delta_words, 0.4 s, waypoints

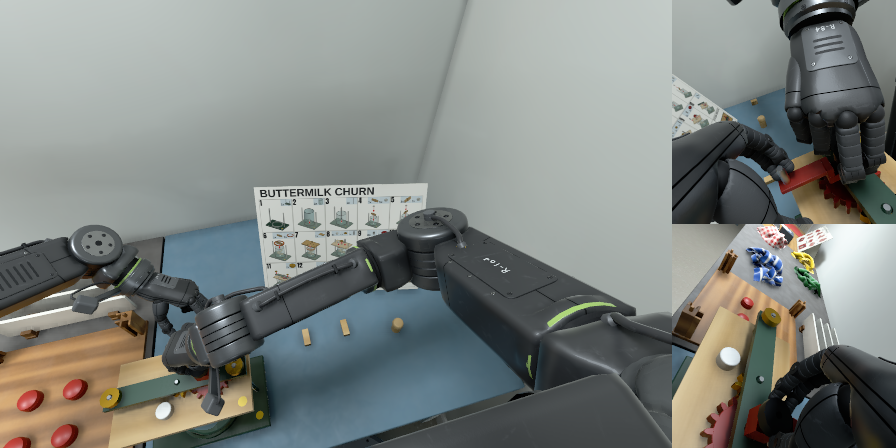R -230 568 140, 0 100 0, -99 0 13, 18, tips 5 24 103, 21 55 105, 6 54 105, -8 34 49, -18 33 45. L -262 563 202, 11 88 -45, -97 0 -24, 41, tips 12 -13 104, 20 -66 106, 6 -67 106, -8 -33 55, -18 -33 50. Base. Camera 809, 0 79 62, 100 0 0

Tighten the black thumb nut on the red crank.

R right 4 up 1 near 2 ccw 2 close 14t516514496i497492497m499494497r500502498l500501498 L left 1 down 1 near 1 tipaway 0 close 2t500500500i500500500m500504499l500500500 B500500500
